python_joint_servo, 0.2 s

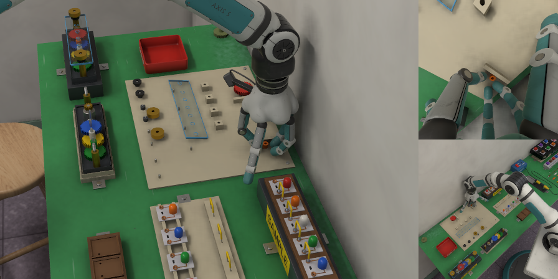R joints 13 56 74 0 49 23, 698 -152 16, 1 -1 -100, 81 -59 1, 18, tips 0 -18 147, 113 -37 129, 10 14 146, -10 14 146, -112 -37 130. Torso joints 668. Base. Camera 64 -922 904, 41 63 -66, 85 -53 1
arm.servo_j([0.234, 0.975, 1.289, -0.003, 0.862, 0.398])
arm.gripper.move(0.018)
arm.move_thumb(0.000, -0.018, 0.147)
arm.move_index(0.113, -0.037, 0.129)
arm.move_middle(0.010, 0.014, 0.146)
arm.move_ring(-0.010, 0.014, 0.146)
arm.move_little(-0.112, -0.037, 0.130)
torso.move(0.668)
base.move(0.000, 0.000, 0.000)

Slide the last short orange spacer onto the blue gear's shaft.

arm.servo_j([0.229, 0.990, 1.263, 0.000, 0.888, 0.401])
arm.gripper.move(0.019)
arm.move_index(0.113, -0.036, 0.129)
arm.move_ring(-0.010, 0.013, 0.146)
arm.move_little(-0.113, -0.037, 0.129)
